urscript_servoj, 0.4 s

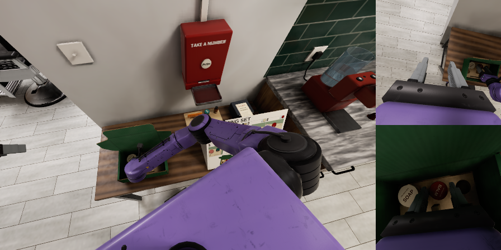R joints 52 1 74 74 -8 96 88, 451 34 43, 53 -21 -82, -36 -93 0, 53. L joints 139 67 32 99 89 60 -15, 572 385 365, 40 -14 -91, -34 -94 0, 50. Torso joints 830. Base. Head -32 60. Camera 107 -35 829, 43 -27 -86, -53 -85 0
servoj([0.9106, 0.0126, 1.2846, 1.2858, -0.1341, 1.6810, 1.5298]) # right
rq_move(110) # right
servoj([2.4231, 1.1653, 0.5588, 1.7278, 1.5527, 1.0496, -0.2567]) # left
rq_move(119) # left
set_torso([0.830])
set_base([0.000, 0.000, 0.0000])
set_head([-0.5582, 1.0408])

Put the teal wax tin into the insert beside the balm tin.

servoj([1.1277, 0.1231, 1.3374, 1.6367, -0.0695, 1.9348, 1.3929]) # right
servoj([2.4241, 1.1652, 0.5589, 1.7277, 1.5528, 1.0508, -0.2573]) # left
set_base([0.000, 0.000, -0.0002])
set_head([-0.5555, 1.0405])
